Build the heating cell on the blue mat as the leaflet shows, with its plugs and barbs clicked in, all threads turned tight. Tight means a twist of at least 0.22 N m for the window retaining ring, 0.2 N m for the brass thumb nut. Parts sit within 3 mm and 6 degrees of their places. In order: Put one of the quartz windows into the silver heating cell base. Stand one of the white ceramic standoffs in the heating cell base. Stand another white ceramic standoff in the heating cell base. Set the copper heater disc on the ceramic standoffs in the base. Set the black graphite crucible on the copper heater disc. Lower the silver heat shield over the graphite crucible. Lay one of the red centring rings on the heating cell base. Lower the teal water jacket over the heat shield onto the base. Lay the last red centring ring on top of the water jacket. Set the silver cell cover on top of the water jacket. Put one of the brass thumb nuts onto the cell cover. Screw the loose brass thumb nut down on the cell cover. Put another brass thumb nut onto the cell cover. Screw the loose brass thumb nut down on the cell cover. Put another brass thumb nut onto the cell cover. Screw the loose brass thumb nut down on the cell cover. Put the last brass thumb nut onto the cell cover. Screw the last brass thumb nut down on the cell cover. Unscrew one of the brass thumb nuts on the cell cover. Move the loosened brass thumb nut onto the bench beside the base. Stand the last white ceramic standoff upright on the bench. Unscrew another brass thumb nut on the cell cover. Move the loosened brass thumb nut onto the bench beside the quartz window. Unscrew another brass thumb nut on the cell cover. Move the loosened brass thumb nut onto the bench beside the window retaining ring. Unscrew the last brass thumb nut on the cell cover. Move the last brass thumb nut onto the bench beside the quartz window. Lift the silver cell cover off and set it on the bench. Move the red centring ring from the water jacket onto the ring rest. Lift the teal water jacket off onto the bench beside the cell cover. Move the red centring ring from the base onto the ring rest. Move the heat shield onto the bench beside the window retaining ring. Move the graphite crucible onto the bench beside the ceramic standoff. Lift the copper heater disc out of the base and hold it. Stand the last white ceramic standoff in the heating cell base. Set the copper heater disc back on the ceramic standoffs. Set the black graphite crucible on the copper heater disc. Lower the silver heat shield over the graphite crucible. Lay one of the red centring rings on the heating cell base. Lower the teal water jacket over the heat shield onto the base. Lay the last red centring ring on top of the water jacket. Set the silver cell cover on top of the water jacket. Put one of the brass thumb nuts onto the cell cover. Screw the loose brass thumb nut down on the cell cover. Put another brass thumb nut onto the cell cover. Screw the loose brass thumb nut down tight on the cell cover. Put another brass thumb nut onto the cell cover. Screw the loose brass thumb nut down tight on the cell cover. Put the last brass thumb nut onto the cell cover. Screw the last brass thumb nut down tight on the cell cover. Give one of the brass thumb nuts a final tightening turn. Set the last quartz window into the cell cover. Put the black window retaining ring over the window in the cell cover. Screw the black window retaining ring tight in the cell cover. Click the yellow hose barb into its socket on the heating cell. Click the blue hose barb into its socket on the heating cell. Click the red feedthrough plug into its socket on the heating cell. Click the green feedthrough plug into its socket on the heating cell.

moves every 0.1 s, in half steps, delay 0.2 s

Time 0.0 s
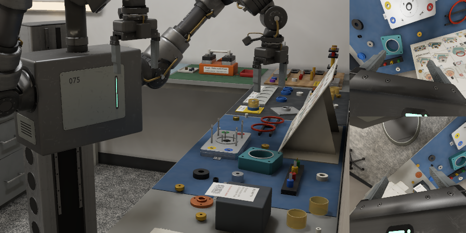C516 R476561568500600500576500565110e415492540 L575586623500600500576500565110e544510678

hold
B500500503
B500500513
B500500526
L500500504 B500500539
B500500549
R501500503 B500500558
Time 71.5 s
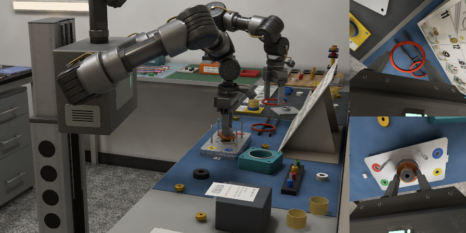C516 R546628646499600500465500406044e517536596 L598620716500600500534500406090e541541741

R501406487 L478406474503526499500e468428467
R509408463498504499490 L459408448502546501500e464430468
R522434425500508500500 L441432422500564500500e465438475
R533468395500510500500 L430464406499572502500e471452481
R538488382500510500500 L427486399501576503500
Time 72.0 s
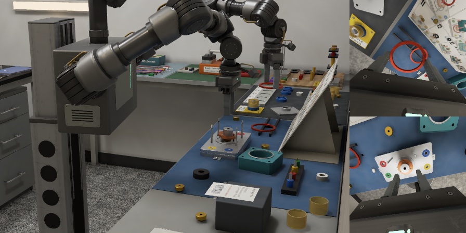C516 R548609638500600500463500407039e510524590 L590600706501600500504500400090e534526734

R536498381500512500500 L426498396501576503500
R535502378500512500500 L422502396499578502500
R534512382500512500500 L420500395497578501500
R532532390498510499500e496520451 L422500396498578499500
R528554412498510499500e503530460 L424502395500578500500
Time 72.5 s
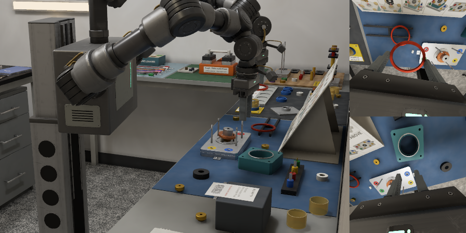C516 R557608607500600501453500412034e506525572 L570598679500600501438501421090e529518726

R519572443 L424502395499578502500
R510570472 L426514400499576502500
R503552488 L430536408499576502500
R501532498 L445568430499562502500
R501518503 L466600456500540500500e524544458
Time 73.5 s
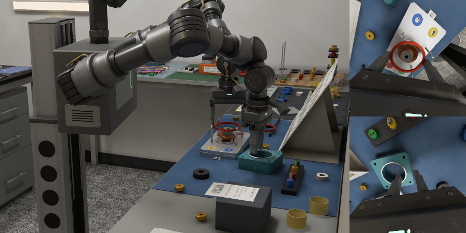C516 R562627593500600500449500414034e510536564 L546628646500600501400500500090e532529701

L500520500
hold
L499504502
hold
hold
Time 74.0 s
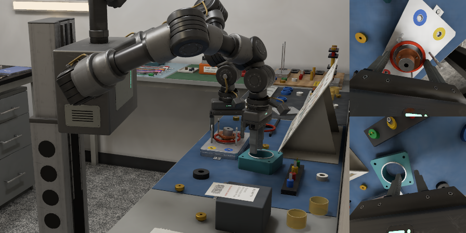C516 R562626593500600500449500414034e510536564 L546634646500600501400500500090e534533700

hold
L500500500
L500504500
L500508500
L500510500
L500508500
L499504502
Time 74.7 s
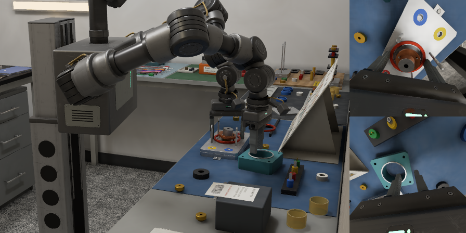C516 R562626593500600500449500414034e510536564 L546635646500600501400500500090e534534699

hold
hold
hold
R500520500
R498540499
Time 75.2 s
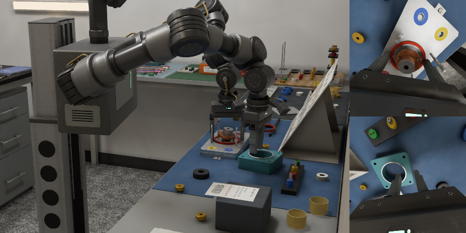C516 R562626593500600500449500414034e510536564 L546636646500600501400500500090e534534700

R498544499
R500534500
R499522502
R499512502500500500477 L500500500498500499511
hold
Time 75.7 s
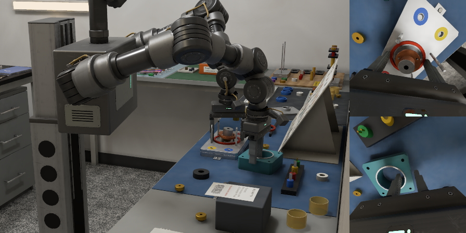C516 R562635593500600500449500414034e512542563 L546636646500600501400500500090e534534700

R500502500 L500500500500500500500
hold
hold
L500500500
L500496500
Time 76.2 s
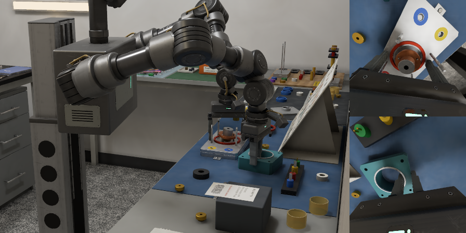C516 R562636593500600500448500414020e512542563 L546636646500600500400500500101e534534700

L500476500
R500496500 L500448500
R500474500 L499416502
R499446502 L502394505500496500505
R500410506 L518392525500476500500
R495384511e469430513 L538406548500454500500
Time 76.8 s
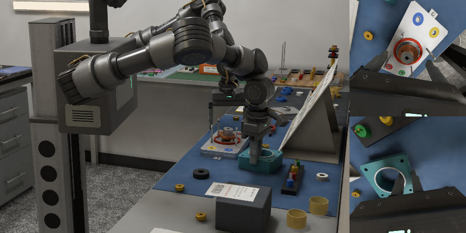C516 R562632593499600499449499414020e511540564 L547620647500600500400500499101e530525703

R485386537502496496500e467426523 L560446575500436500500
R473404567501490498500 L577480590500424500500
R459442594500488500500 L582500599500420500500
R453474608500488500500 L583502597500420500500e519516558
R447492612503486499500 L581506596500420500500e518520551
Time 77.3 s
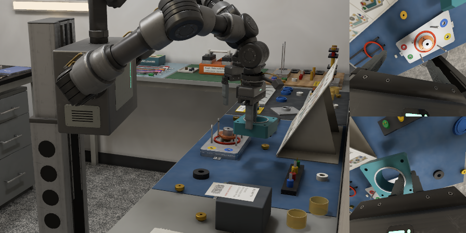C516 R556608605500600499454499411020e505524571 L563607666500600500417500444106e531521719

R446494614503486499500 L580514594500420500500
R454498602503488499500 L570542583501420498500
R462504588502490501500 L560570570501426498500
R474514557502492501500 L539588546501452498500
R487522527 L519588521500482500500
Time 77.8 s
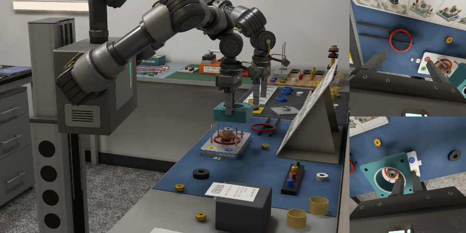C516 R544608633500600498464499407020e507522584 L582616688500600499475499403106e537531731

R495518507 L505568504
R497510501 L499544497
L496524498501500498500
R499496502503500499500 L497514501
hold
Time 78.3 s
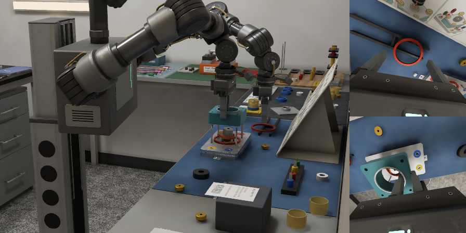C516 R542613636500600499466499406020e510525586 L585632691500600500483500401106e542542733

hold
R498496499503500499500
hold
L498500499
R500494500503500499500
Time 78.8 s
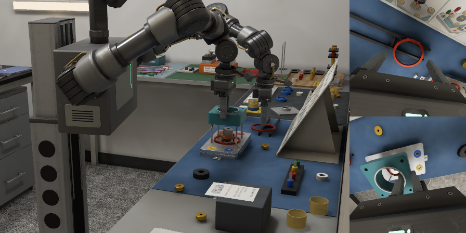C516 R542613636500600499466499406020e510525586 L585632691500600500483500401106e542542733

L500500500
hold
R499496502
hold
hold
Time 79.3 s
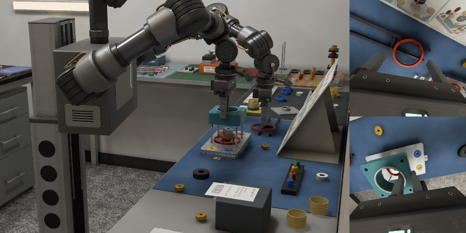C516 R542613636500600500466500406020e510525585 L585632691500600500483500401106e542542733

R500496500503500499500
R498498499
R498502499503502499500
R497506501
R499508502
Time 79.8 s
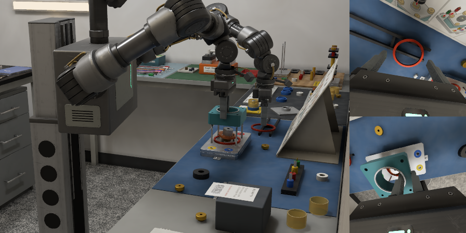C516 R542613636500600500465500406020e510525585 L585632691500600500483500401106e542542733

R499508502
R500506500e500500504
R500506500
R497506501
R497508501
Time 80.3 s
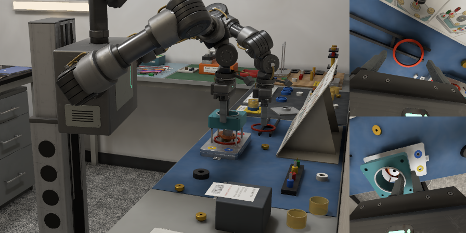C516 R542616636500600500465500406020e511526585 L585632691500600500483500401106e542542733

R500508500
R500506500
R500506500
R499506502
R499508502
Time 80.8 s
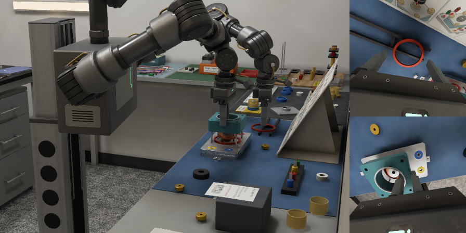C516 R542620636500600500465500406020e512528585 L585632691500600500483500401106e542542733

R500508500
R500506500
R497506501
R497506501
R500508500
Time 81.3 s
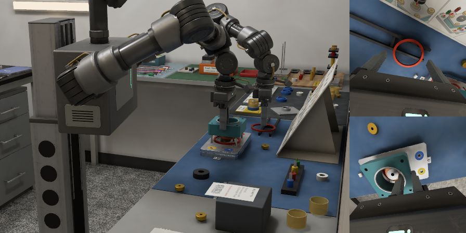C516 R542623636500600500465500406020e513531585 L585632691500600500483500401106e542542733

R500508500
R499506502
R499506502
R499506502
R500508500
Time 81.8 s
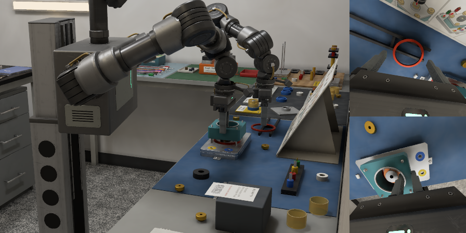C516 R542626636500600500465500406020e514533585 L585632691500600500483500401106e542542733

R500508500
R498508499
R497504501
hold
hold
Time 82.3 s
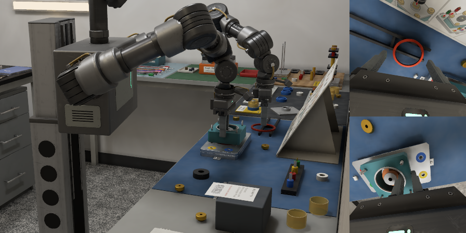C516 R542629636500600500465500406020e515535585 L585632691500600500483500401106e542542733

L498514499
L499526497500502500500
R500498500 L499528497
L499522497
L498514499
R500502500500500500510 L500508500500500500481
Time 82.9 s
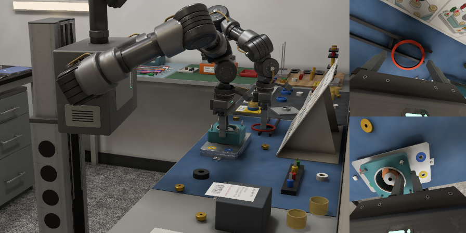C516 R542629636500600500465500406020e515535585 L585637691500600500482500402106e544546733

R500502500500500500509
hold
hold
R500494500 L498496499
R500470500 L498476499
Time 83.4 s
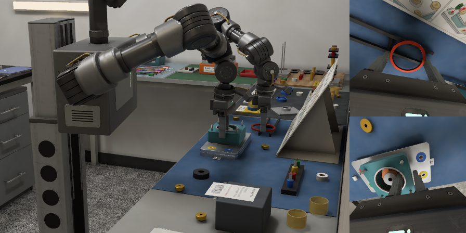C516 R542629636500600500465500406029e515535585 L585639691500600500482500402090e544546733

R498444495500502500500 L498448499501500498497
R488428467500510500500 L495416496e478444495
R476426432500520500500 L488398488e471432486
R465452397500528500500e450466406 L466404462
R459480375500534500500e447484387 L445426434
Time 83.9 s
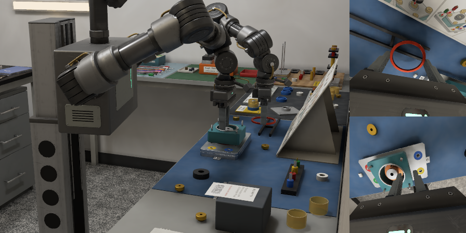C516 R541617632500600500460500408029e509526578 L584626691501600500482500402090e540536732

R457496368500536500500e441498380 L430460417
R457498368500538500500e433506384 L423486410
R458496366499538502500e425510387 L417498407
R457496368499536502500e422514396 L417498407
R458496372500534500500e419516408 L417500407499500502500
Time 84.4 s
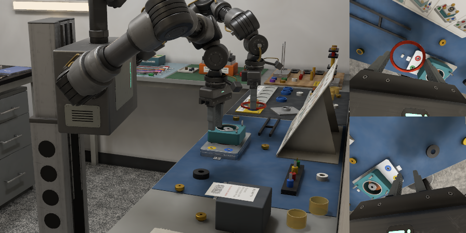C516 R530613599501600500434501425029e492526547 L568613671501600500482500402090e536528722

R460496382500532500500e419518419 L420504411
R469498407499526502500e435508447 L434518425
R480498438497518501500e452494474 L449532444
R493498471497508501500e475490492 L473538471
R499498493 L490534492
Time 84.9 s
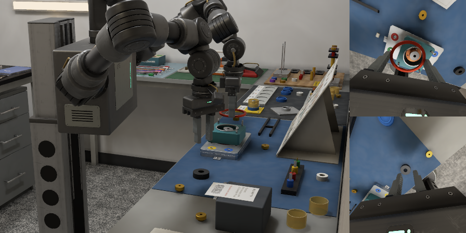C516 R520612569500600501415501447029e473528529 L548616649500600500482500402090e534530707

L498524499
L500514500
L500506500
hold
hold
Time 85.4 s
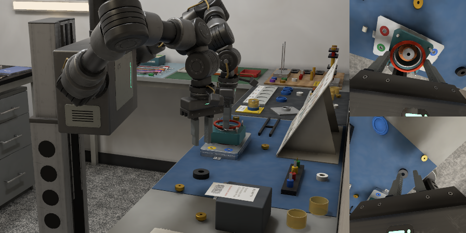C516 R520612567500600500414500448029e472528529 L546622646500600500482500402090e536534705

hold
hold
L500502500
L500504500
L502508501
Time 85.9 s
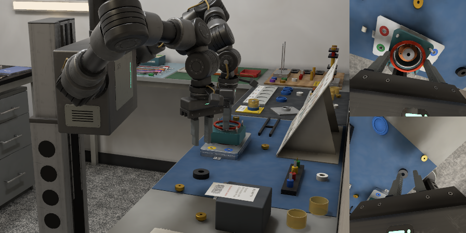C516 R520612567500600500414500448029e472528529 L546623646500600500482500402090e536534705

L502508501
L500508500
L500508500
L500506500
hold
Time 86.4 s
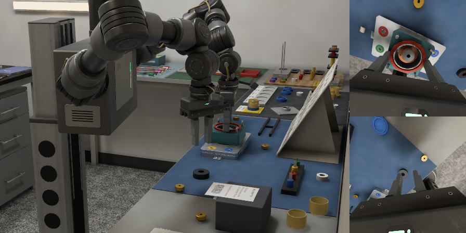C516 R520612567500600500414500448029e472528529 L546625646500600500482500402090e536535705

hold
L500502500500500500512
hold
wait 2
L498484499
L497456501
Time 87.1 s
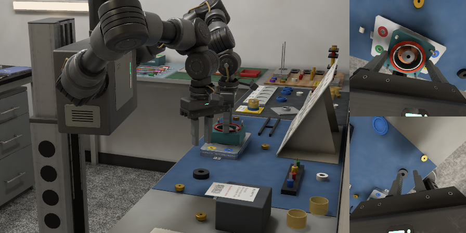C516 R520612567500600500414500448029e473528529 L546625646500600500482500402102e537536705

L475438509500502500500
L434440523500508500500
L419456529502510501500
L430474527502508501500
L454490518
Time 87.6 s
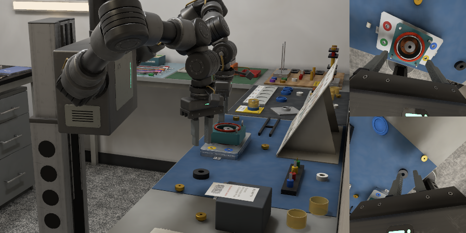C516 R520612567500600500414500448029e473528529 L537614649500600500478500402102e533527710

hold
hold
hold
hold
B500500502
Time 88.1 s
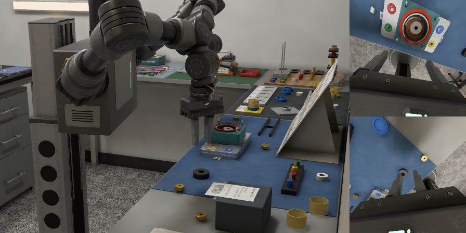C516 R520612567500600500414500448029e472528529 L530611652500600500476500403102e532525712

B500500508
B500500516
L499500502 B500500525
B500500534
B500500542
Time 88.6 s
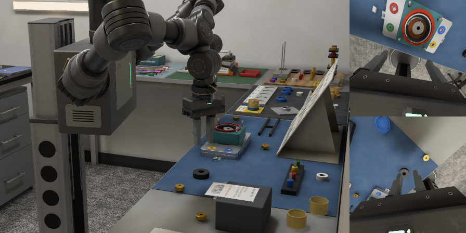C516 R523612570500600500416500445029e478528532 L530611655500600501479501402102e530525716

R501500503 L501500503 B500500549
B500500555
B500500561
L499500502 B500500566
R499498502 B500500571
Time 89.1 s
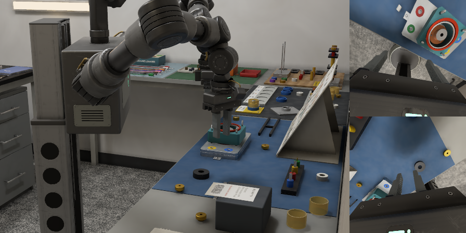C516 R539612589500600500427500431029e503528544 L530611674500600501497501400102e519525736

B500500575
B500500579
B500500580
B500500582
R500500500 B500500583
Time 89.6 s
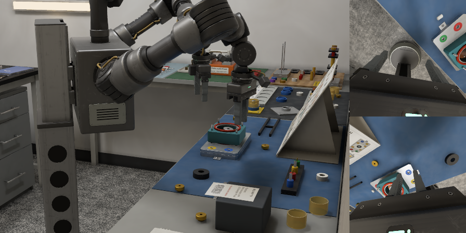C516 R556612624500600500449500414029e535528572 L524611703500600500525500403102e495525759

L497500501 B500500581
B500500580
B500500578
B500500575
B500500570
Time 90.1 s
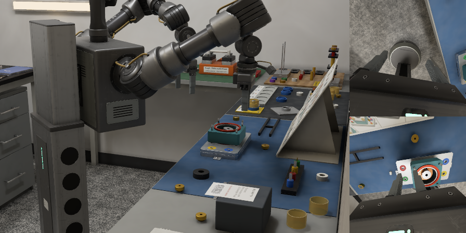C516 R563612666500600500478500402029e559528610 L508611732500600500553500415102e463525776

B500500565
B500500560
B500500553
L501498498 B500500547
B500500539
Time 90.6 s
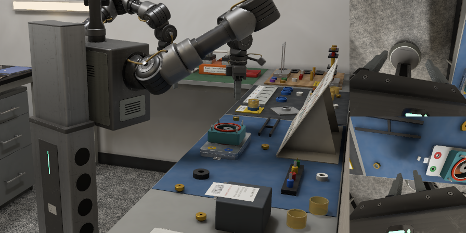C516 R558612700500600500503500400029e568528643 L489611750500600500573500431102e436525782

R502500496 B500500531
B500500523
L503500499 B500500514
R499500497 B500500506
B503500501
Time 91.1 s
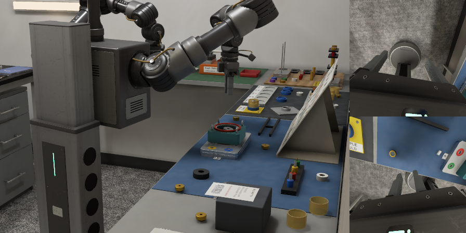C516 R553612716500600500516500401029e570528658 L478611757500600500581500441102e423525782

B509500500
B516500499
B522500499
B529500499
R502500501 B536500500
